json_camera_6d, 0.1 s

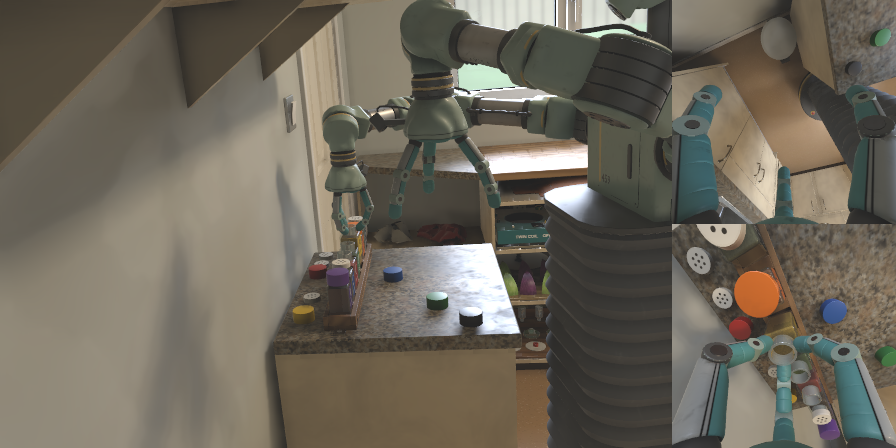R 32 6 1533, 9 95 29, 49 21 -85, 27, tips 0 -23 145, 18 10 145, -18 10 145. L 153 -39 974, 10 95 28, -5 -28 96, 142, tips 0 82 147, 71 -41 147, -71 -41 147. Base. Camera 568, -10 -95 -28
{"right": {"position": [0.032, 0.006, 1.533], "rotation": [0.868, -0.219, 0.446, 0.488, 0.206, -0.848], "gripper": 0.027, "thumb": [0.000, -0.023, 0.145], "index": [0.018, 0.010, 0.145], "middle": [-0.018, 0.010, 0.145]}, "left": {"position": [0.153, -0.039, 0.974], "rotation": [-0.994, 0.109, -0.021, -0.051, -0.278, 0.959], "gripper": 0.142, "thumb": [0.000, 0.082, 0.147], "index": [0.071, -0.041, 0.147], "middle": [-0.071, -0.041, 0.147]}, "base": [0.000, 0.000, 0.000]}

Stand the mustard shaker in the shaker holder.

{"right": {"position": [0.033, 0.012, 1.534], "rotation": [0.868, -0.219, 0.446, 0.488, 0.206, -0.848], "gripper": 0.012, "thumb": [0.000, -0.013, 0.141], "index": [0.006, 0.003, 0.139], "middle": [-0.006, 0.003, 0.140]}, "left": {"position": [0.153, -0.039, 0.974], "rotation": [-0.994, 0.110, -0.021, -0.051, -0.278, 0.959], "gripper": 0.142, "thumb": [0.000, 0.082, 0.147], "index": [0.071, -0.041, 0.147], "middle": [-0.071, -0.041, 0.147]}, "base": [0.000, 0.000, 0.000]}
